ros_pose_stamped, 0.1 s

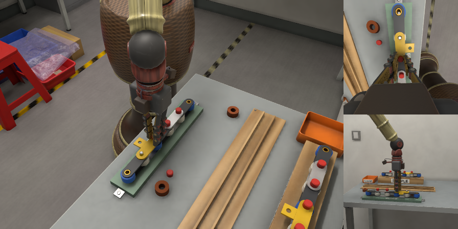R 279 -555 857, 0 0 -100, -98 19 0, 17. Base. Camera 531 -1027 1481, -27 64 -72, 93 37 -1
pose: {position: {x: 0.2793, y: -0.5553, z: 0.8571}, orientation: {x: 0.638, y: -0.770, z: 0.000, w: 0.002}}
gripper: {position: 0.0171}
base: {forward: 0.0000, left: 0.0000, turn_left: 0.000}

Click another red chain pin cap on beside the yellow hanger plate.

pose: {position: {x: 0.2785, y: -0.5549, z: 0.8479}, orientation: {x: 0.638, y: -0.770, z: 0.001, w: 0.002}}
gripper: {position: 0.0081}
